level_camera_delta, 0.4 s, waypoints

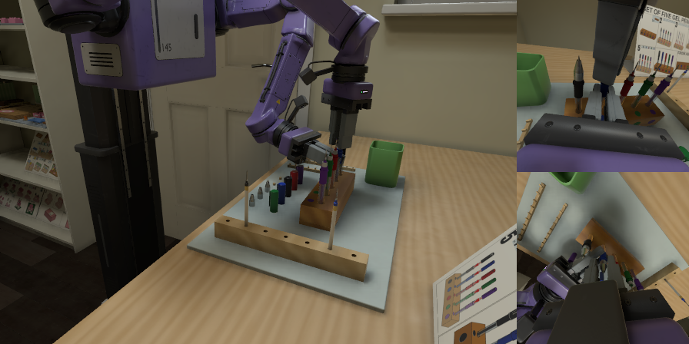R 177 192 663, 0 100 0, 45 0 -89, 20. L 173 238 666, 74 21 -64, -65 0 -76, 12. Base. Camera 333, 1 37 93, 100 -2 0

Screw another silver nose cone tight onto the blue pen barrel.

R500500500500385500499 L500500500500500500488 B500500500
